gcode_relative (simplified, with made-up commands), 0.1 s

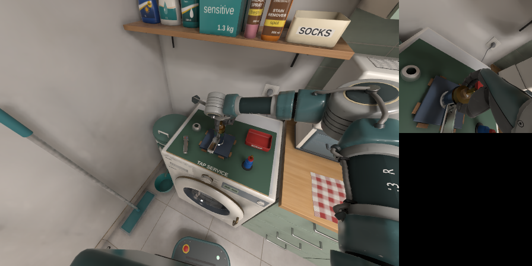R 599 5 133, -1 0 -100, 91 -42 -1, 40, tips 16 19 124, 24 74 125, 6 73 125, -10 43 56, -22 42 51. Base. Head 12 48. Camera 130 14 602, 65 13 -75, 20 -98 0

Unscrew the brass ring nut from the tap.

G91 G1 X-0.9 Y0.8 Z0.0 A0.0 B0.0 C11.9 S25.0
M100 (index) 0.0 -1.5 -0.1
